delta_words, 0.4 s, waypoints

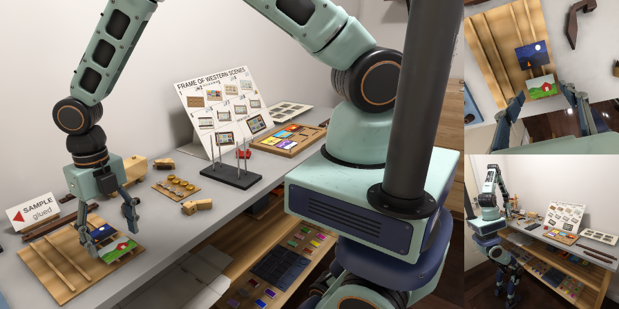R -287 425 541, 0 100 0, 65 0 76, 85. Base. Camera 477, -3 41 91, 100 6 0

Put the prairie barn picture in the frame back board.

R left 1 down 18 away 1
